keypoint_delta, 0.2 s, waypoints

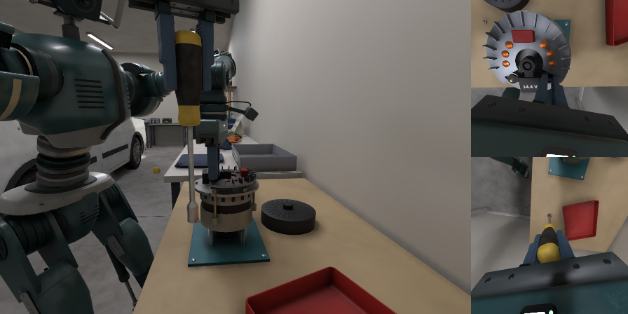R -55 -36 280, 0 100 2, 89 -1 46, 29. L -49 136 512, 0 100 0, -14 0 -99, 9. Base. Camera 327, 0 19 98, 100 0 0

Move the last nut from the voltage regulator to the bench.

R500499500525501514474501487 L500499501508500509489500490 B500500500
